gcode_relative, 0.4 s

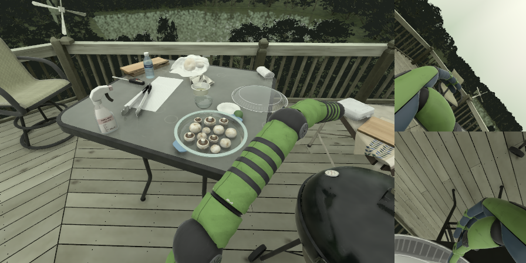R -140 -1017 973, 76 -64 -12, -9 8 -99, 30, tips 15 18 147, 23 63 143, 6 64 144. L 491 81 1318, 24 -97 -2, -96 -24 -12, 118, tips 15 27 141, 23 -110 144, 6 -110 144. Camera 0 -81 1517, 28 -72 -63, -93 -36 0

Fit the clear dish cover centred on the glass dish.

T1 G91 G1 X12.7 Y-11.4 Z-0.2 A0.0 B0.0 C0.0 S25.1
T1 M100 (thumb) 0.6 2.2 -0.3
T1 M100 (index) -0.1 -1.7 -0.3
T1 M100 (middle) 0.0 -2.1 0.0
